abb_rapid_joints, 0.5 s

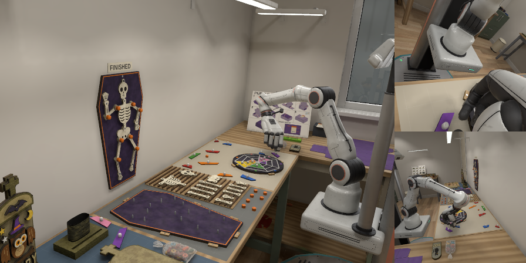R joints 27 28 81 -43 137 142, 481 -205 32, 0 0 -100, -75 66 0, 8, tips 24 46 154, 25 87 157, 9 62 105, -14 57 93, -30 55 84. Torso joints 306. Base. Camera -127 1537 641, 52 -81 -28, -83 -56 5
MoveAbsJ [27.4,28.2,80.8,-42.8,136.6,142.4], vmax, fine, tool0;
g_MoveTo 7.8;
Set_thumb [24.4,45.5,154.2];
Set_index [25.3,87.4,156.6];
Set_middle [8.6,61.7,104.8];
Set_ring [-13.9,57.0,93.4];
Set_little [-30.1,55.1,84.2];
Set_torso [305.9];
Set_base [0.0,0.0,0.0];

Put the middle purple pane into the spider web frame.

MoveAbsJ [29.0,28.6,83.6,-40.3,131.3,144.0], vmax, fine, tool0;
g_MoveTo 5.1;
Set_thumb [24.4,47.5,154.2];
Set_index [25.3,85.4,156.1];
Set_middle [8.3,62.2,104.4];
Set_ring [-14.0,56.9,93.4];
Set_little [-30.0,55.7,83.6];
Set_base [-0.1,0.2,0.0];
